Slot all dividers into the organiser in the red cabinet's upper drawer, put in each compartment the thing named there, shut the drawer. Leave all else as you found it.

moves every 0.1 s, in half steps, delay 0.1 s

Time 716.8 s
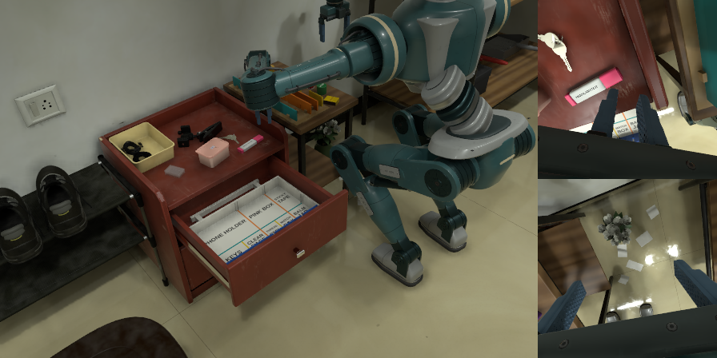C540 R550701708500600500583500556110e620639680 L481715587500600500599500514024e485646511

L485468621501456502500
L484468622501456502500
L485472617500458500500
L486474610500460500500
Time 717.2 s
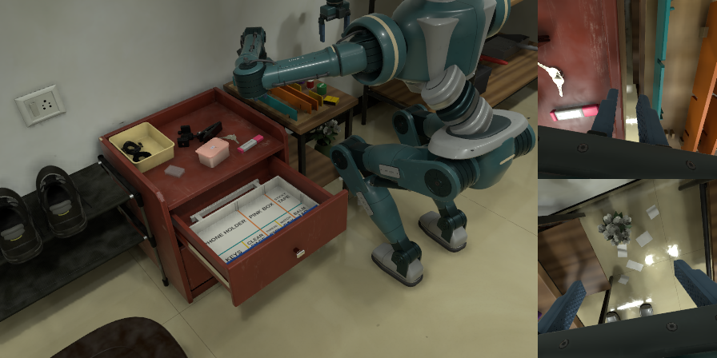C540 R550701708500600500583500556110e620639680 L478707613500600500589500546024e478651536

L489480590503468501500
L492486561503478501500
L495494530501488502500
L498498510
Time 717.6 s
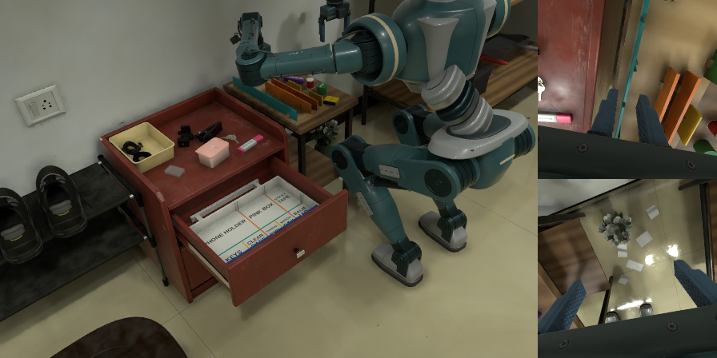C540 R550701708500600500583500556110e620639680 L475703630501600500577499564024e479652555

hold
hold
L498526496
L497550495500498500500
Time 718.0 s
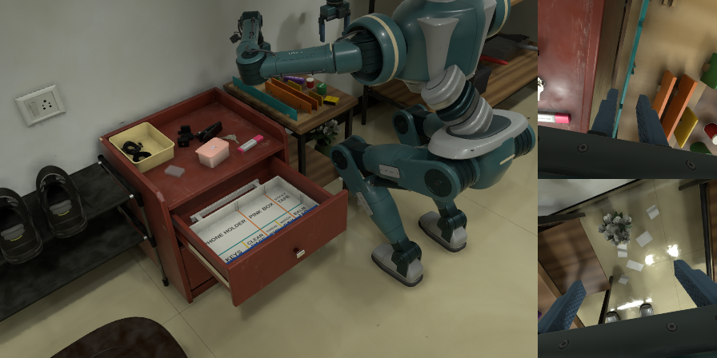C540 R551701708500600500583500556110e620639680 L475704631500600500577500564024e479652556

L498556496e502512495
L500546500500500500476
L498528501
hold
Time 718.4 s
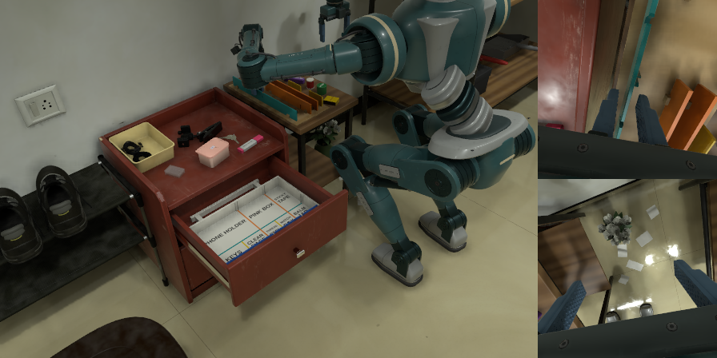C540 R551701708500600500583500556110e620639680 L475715630500600500576500565018e479655556

L500500500
hold
hold
L500496500
L500474500
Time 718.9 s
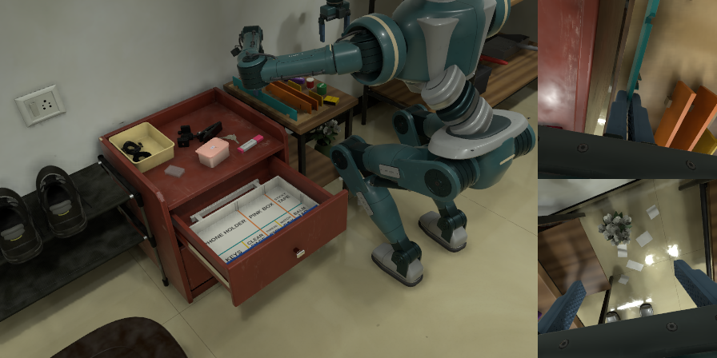C540 R550701708500600500583500556110e620639680 L475715630500600500576500565004e480656556

L501446497
L503424489500512500500
L507420476500524500500
L512436450500540500500
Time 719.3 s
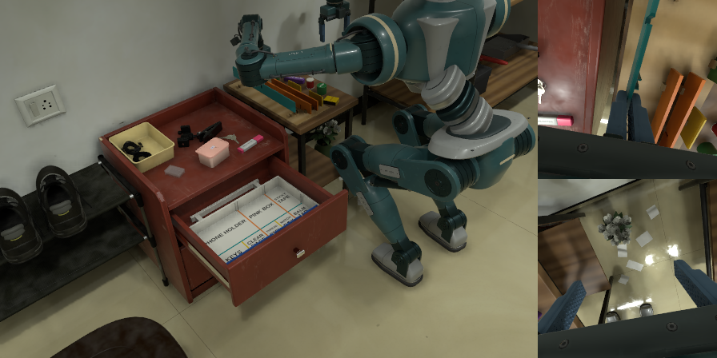C540 R550701708500600500583500556110e620639680 L475703628500600500580500560004e479652554

L514462424500554500500
L510490400499554498500
L506510384499548498500
L504522376499546498500
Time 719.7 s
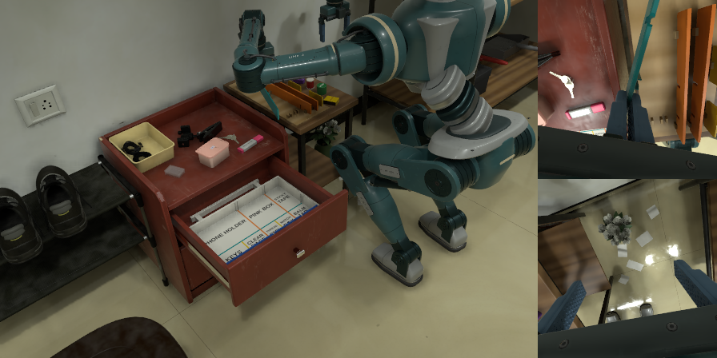C540 R550701708500600500583500556110e620639680 L478696611500600501596500527004e478648539

L502524376497546499500
L500522377498544501500
L502520376500544500500
L503520378499544498500
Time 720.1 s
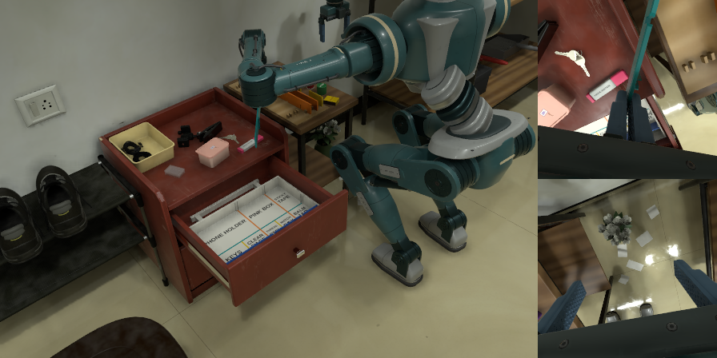C540 R550701708500600500583500556110e620639680 L479701584499600501600501493004e484644512

L503522378499544498500e568462402
L501524379500544500500
L502530381500542500500
L501548388498540501500
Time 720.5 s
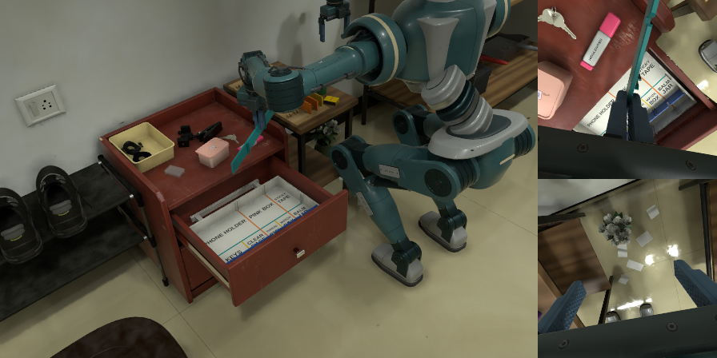C540 R550701708500600500583500556110e620639680 L479706558500600501592500461004e499635490

L502564397498538501500
L501580409498534501500
L501592418498530501500e517492489
L501598425500528500500
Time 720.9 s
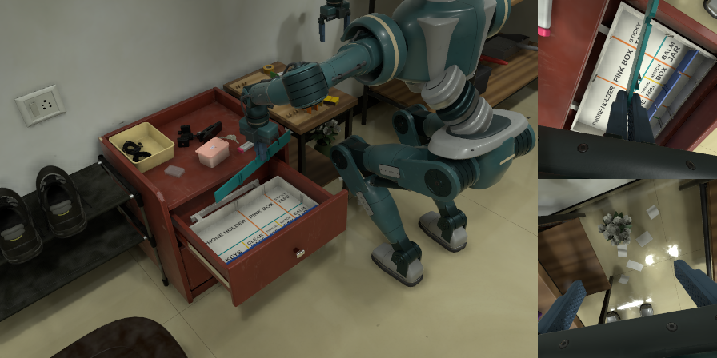C540 R551701708500600500583500556110e620639680 L480722536500600500579500438004e511628481

L502598431500526500500
L502596440498522501500
L501590454498516501500
L502572474
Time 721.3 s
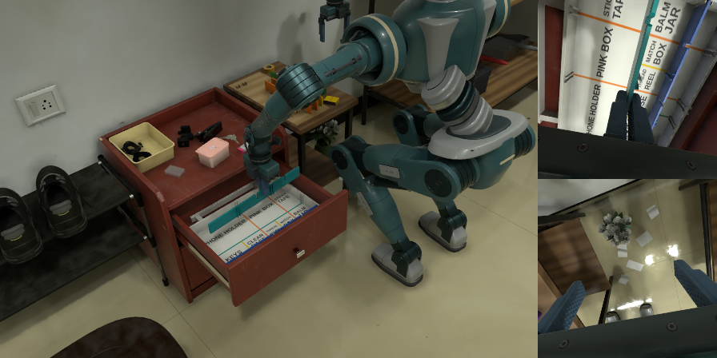C540 R550701708500600500583500556110e620640680 L480743523500600500566500425004e508629483

L502554490500504500500e474524519
L499528498
hold
hold
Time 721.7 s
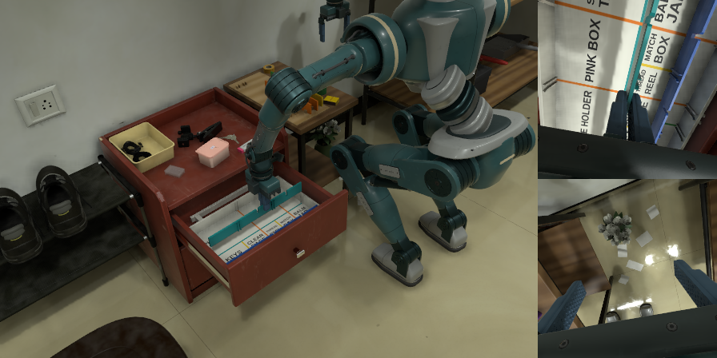C540 R550701708500600500583500556110e620639680 L480753520500600500564500423004e502634487

L501498502
L501500502
L503510501500498500500
L504518500
L502520499
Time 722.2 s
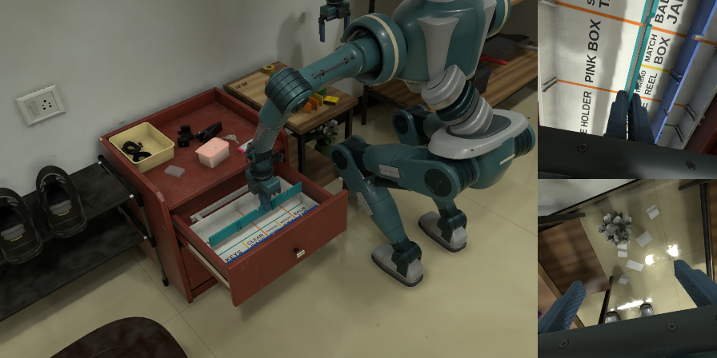C540 R551701708500600500583500556110e620639680 L481754521500600500565500424004e501635488

L500520500
L500528500
L501536502
L501542502
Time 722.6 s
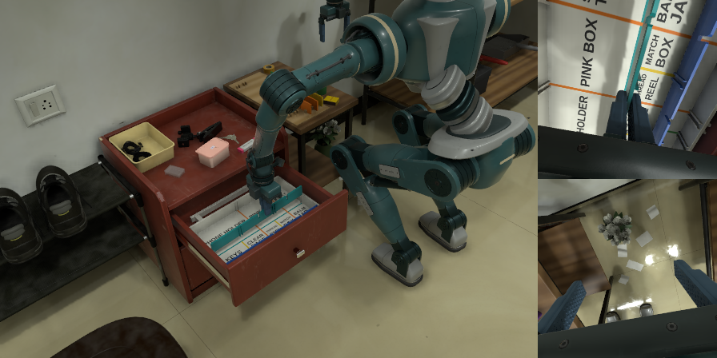C540 R550701708500600500583500556110e620639680 L481758520500600500565500424005e498637491

L501536502
L503522501
hold
hold
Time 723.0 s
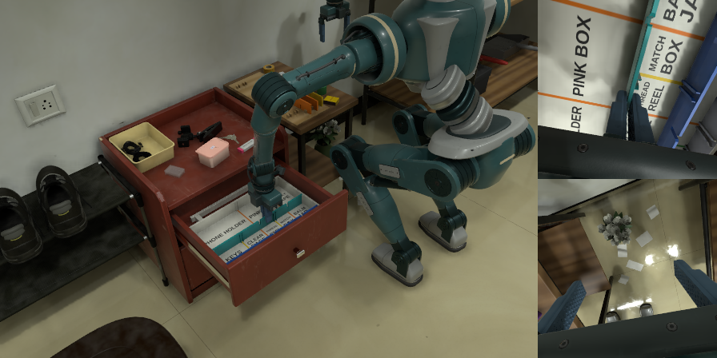C540 R550701708500600500583500556110e620639680 L481766521500600500565500424004e494641496

L501502502500500500513
hold
hold
hold
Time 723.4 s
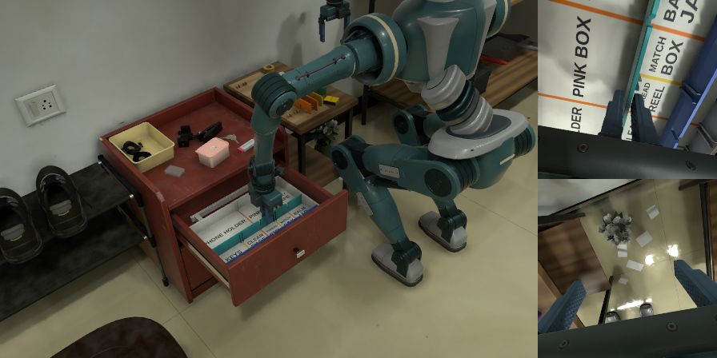C540 R550701708500600500583500556110e620639680 L481766521500600500565500424016e493641497

L500496500
L500472500
L500446504500498500507e529466469
L503426523500488500500e535462463
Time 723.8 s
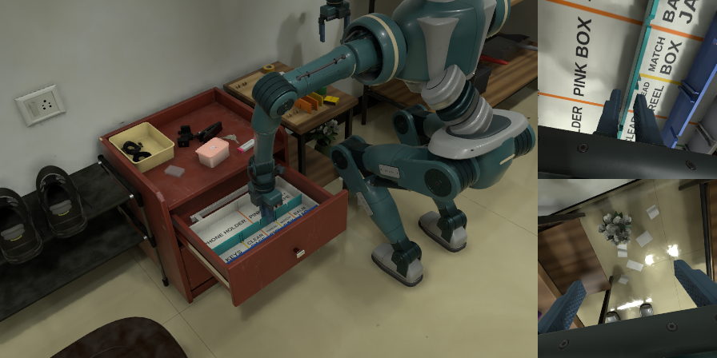C540 R550701708500600500583500556110e620639680 L481764521500600500565500424017e495640495

L508420550500478500500e531468470
L510420578500468500500
L512424595500460500500
L514426603502458499500
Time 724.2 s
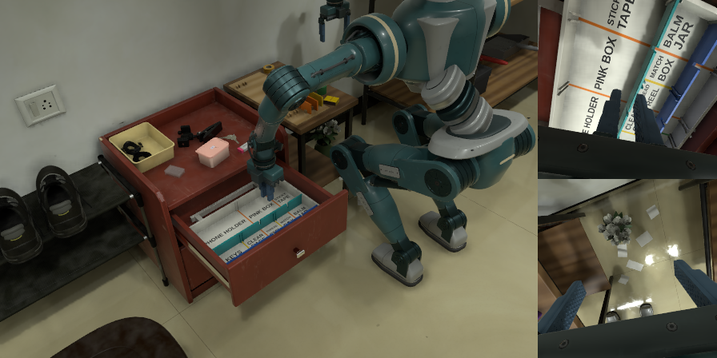C540 R551700708500600500583500556110e620639680 L482747531500600500575500434019e501633489

L515428605502458499500
L516428607500456500500
L515428605500456500500
L515432608500456500500
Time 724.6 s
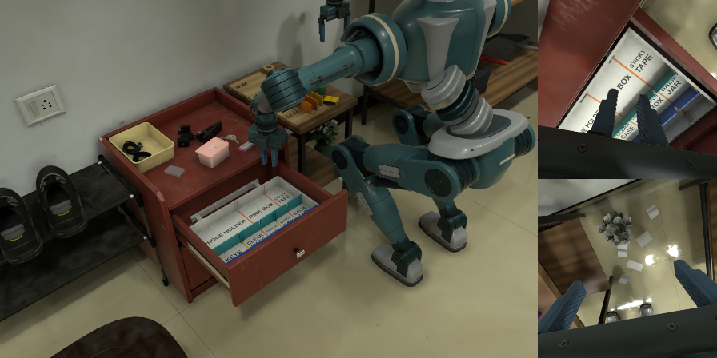C540 R550701708500600500583500556110e620639680 L485731553499600500592501461024e498636491

L516438611499454498500
L517446613501452497500
L517450618502452499500
L517458620500450500500
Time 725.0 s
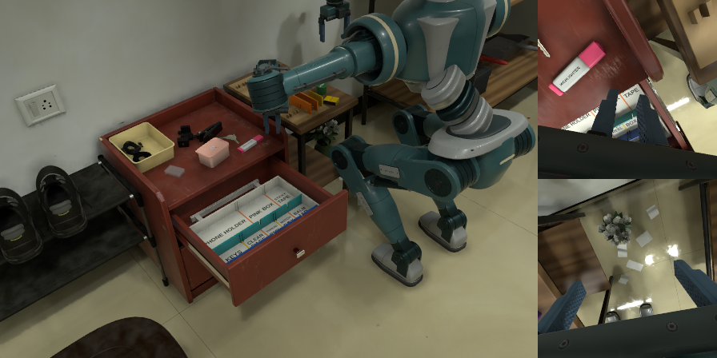C540 R550701708500600500583500556110e620639680 L489717576500600500600500495024e488642504

L518466622500450500500e458520620
L518470622500450500500e467512622
L518472619500450500500e479508622
L518474615500450500500
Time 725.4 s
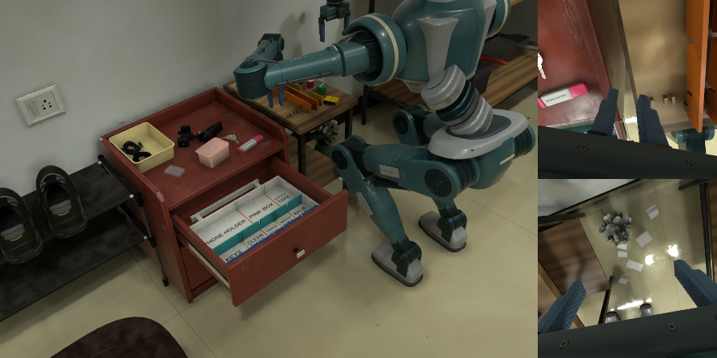C540 R550701708500600500583500556110e620639680 L492709603500600500595500531024e479647530

L516476607501454502500
L512482582501466502500
L509488554503478501500
L503494528502488499500
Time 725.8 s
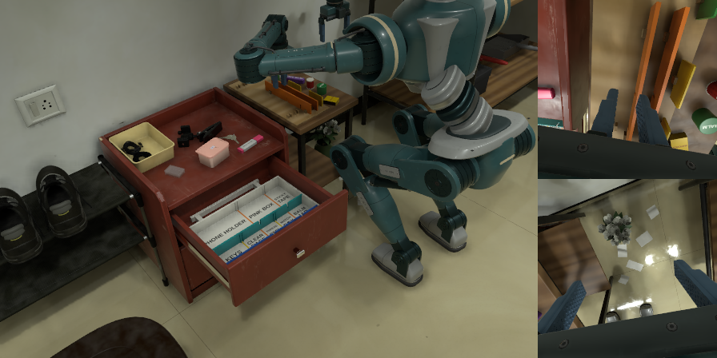C540 R550701708500600500583500556110e620639680 L496704625500600499580501560024e478648553

hold
hold
hold
L503526501
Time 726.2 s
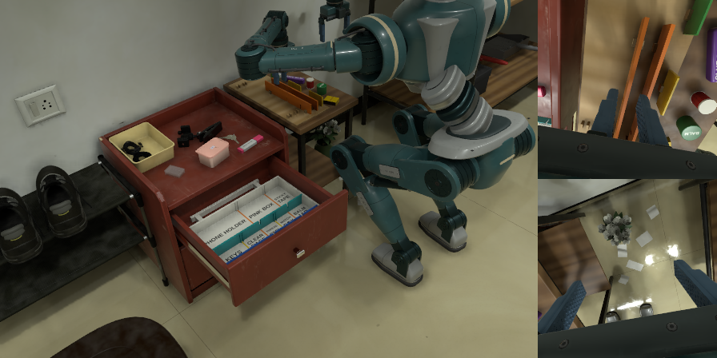C540 R550701708500600500583500556110e620639680 L496703628500600500577500564024e478648556

L504548503501498502500
L501556502
L501548502500498500476
L500530500
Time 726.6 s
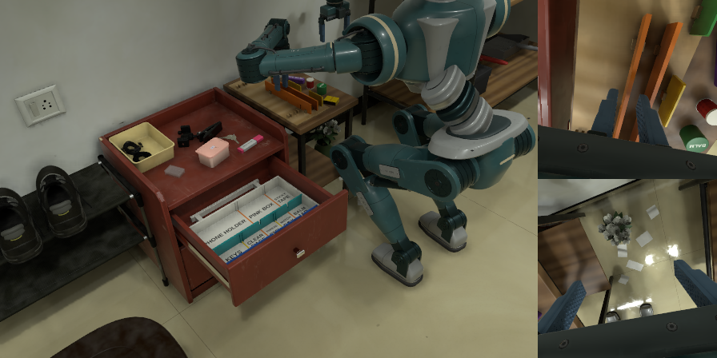C540 R550701708500600500583500556110e620640680 L496711629499600500576500565024e479651556

hold
hold
hold
hold
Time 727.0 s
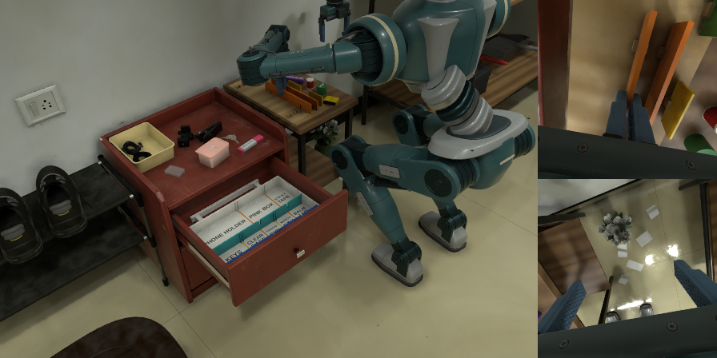C540 R550701708500600500583500556110e620640680 L496715629500600500576500565005e479653556

L500494500
L500470500
L499444498500502500500e495472496
L492422486500514500500e493464483
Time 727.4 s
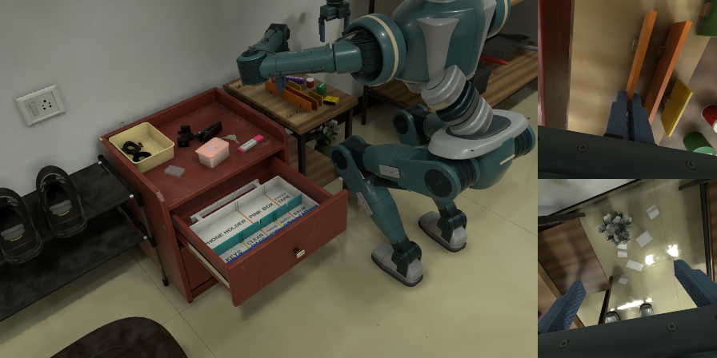C540 R550701708500600500583500556110e620640680 L496713629500600500576500565004e479652556

L484416470500526500500e492460468
L475426441500538500500e492466438
L466450411499544498500
L464482390499528498500
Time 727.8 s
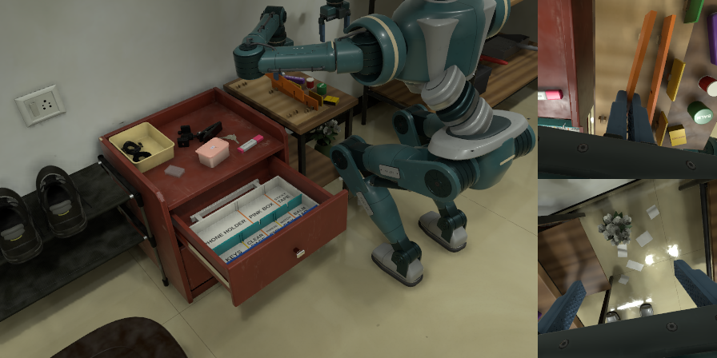C540 R551701708500600500583500556110e620640680 L493696622499600501586500551004e477644548

L469514383498504501500
L471530377498492501500
L471532377499488498500
L473534376499488498500
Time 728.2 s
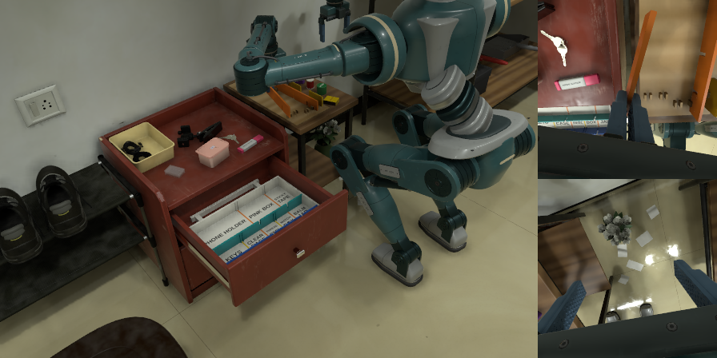C540 R551701708500600500583500556110e620639680 L486697597499600501591500542004e480643522

L473534378500488500500
L473534378498486501500
L473534376498486501500
L473534376500488500500e579480415
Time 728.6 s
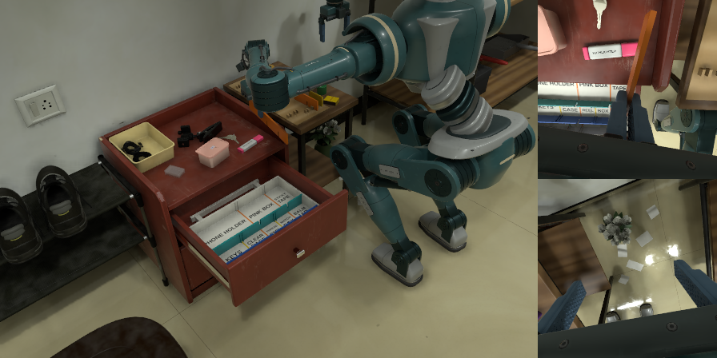C540 R551701708500600500583500556110e620639680 L481704570500600501586500551004e493639497

L473532378500488500500e578482429
L473532378500486500500e574480443
L473536381500488500500e565480456
L475556389497488499500e546488471
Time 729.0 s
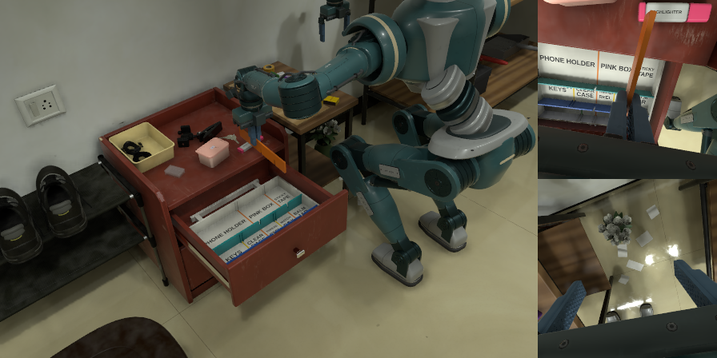C540 R550700708500600500583500556110e620639680 L475711544500600501581499559004e510634481

L480576407497490499500e522498486
L487598437498494501500e489508506
L492614464e464518522
L497612481500498500500
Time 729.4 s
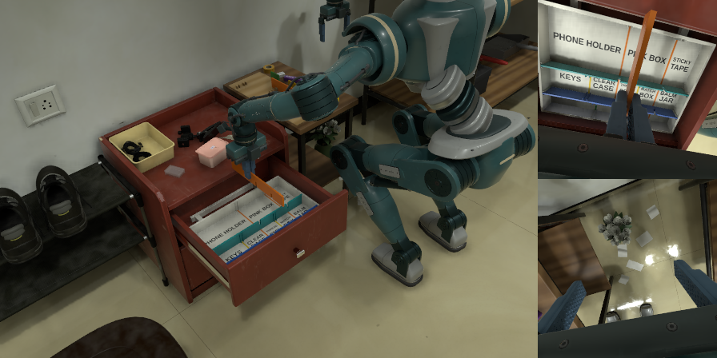C540 R550700708500600500583500556110e620639680 L471727524500600501577499564004e515634478

L498596492
L500576496
L499556498
L500528500
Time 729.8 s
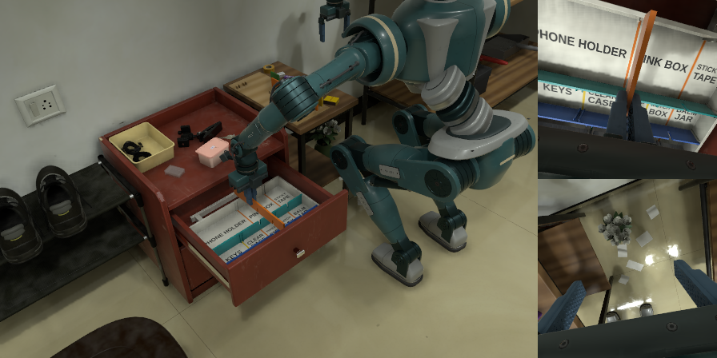C540 R550701708500600500583500556110e620640680 L470749521500600501576499565004e504638485

L500508500
hold
L500500500
L501502502
L501510502
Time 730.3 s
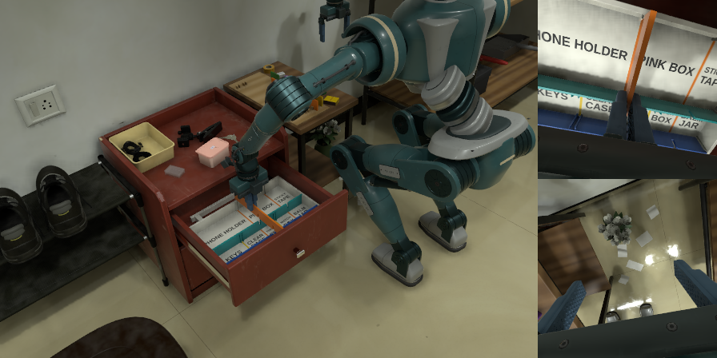C540 R551701708500600500583500556110e620640680 L470753521500600501576499565004e502639487

L501520502498500501500e481500519
L499522503e478500523
L499522503e480502522
L501528502e479508525
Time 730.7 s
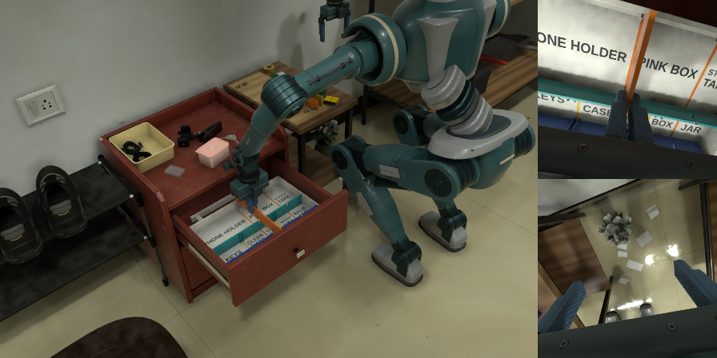C540 R550701708500600500583500556110e620639680 L470756521500600500576500565004e499639490

L500536500e473510530
L501540502e470516534
L503538501e478516530
L503524501e485512519
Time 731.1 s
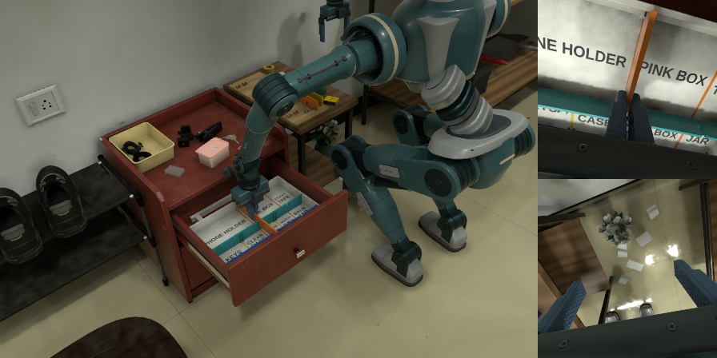C540 R550701708500600500583500556110e620639680 L470763522500600500576500565004e493642497

hold
hold
hold
L500500500
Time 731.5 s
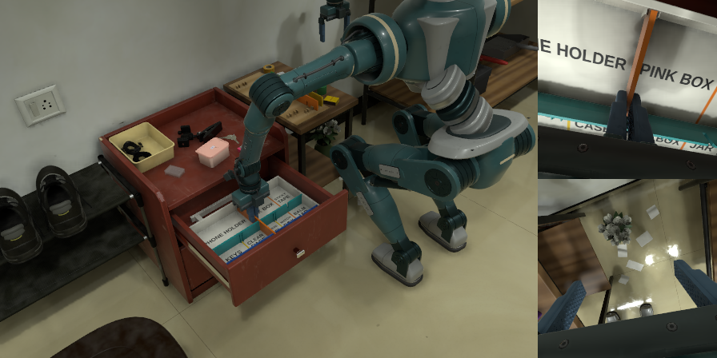C540 R551701708500600500583500556110e620639680 L470766522500600500576501565004e492643499

hold
hold
hold
L500502500500500500513
hold
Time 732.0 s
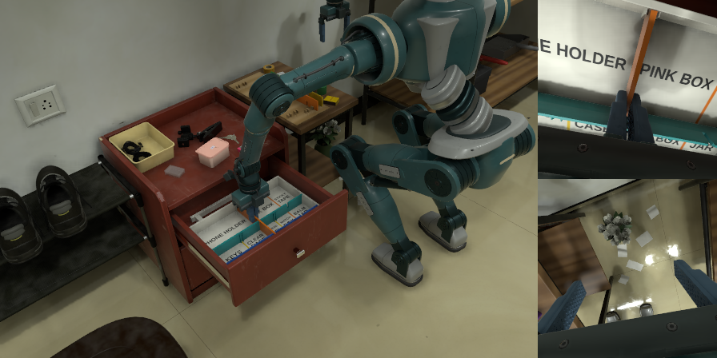C540 R551701708500600500583500556110e620639680 L470766522500600500576500565004e492643499

hold
hold
L500490500
L503470501
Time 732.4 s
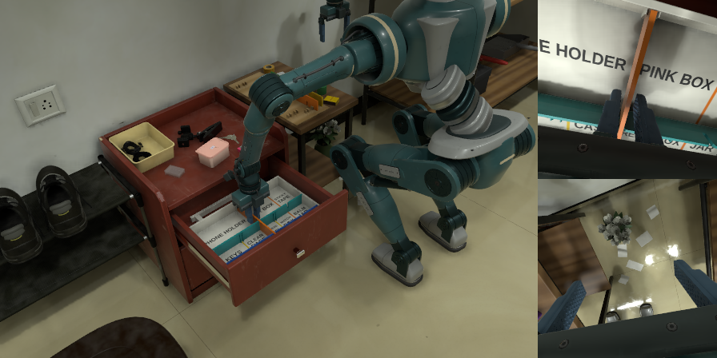C540 R550701708500600500583500556110e620639680 L470766522500600500576500565017e492643499

L503446510500500500507
L508428528e532466462
L514422552e528468472
L522426575e517482482
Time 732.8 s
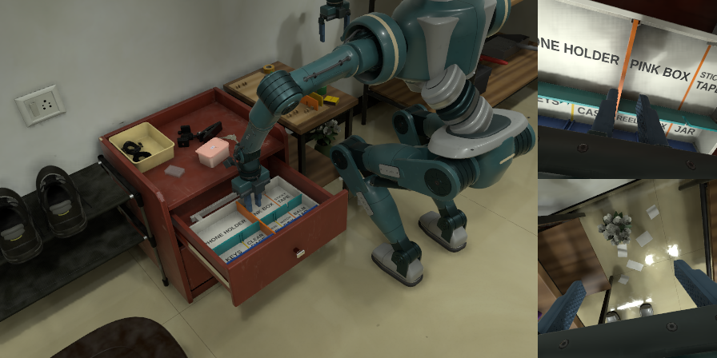C540 R551700708500600500583500556110e620639680 L471755524500600500576500565024e497638492

L527430590
L527432597502500499500
L529434596
L529432598
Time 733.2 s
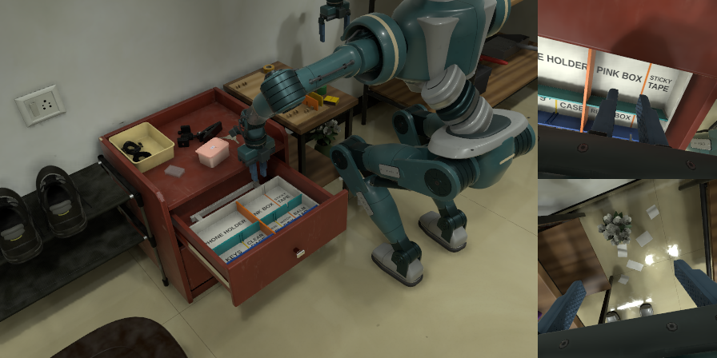C540 R550701708500600500583500556110e620639680 L477738545500600500576500565024e499636490

L529434598
L529438600
L530442602
L531446604
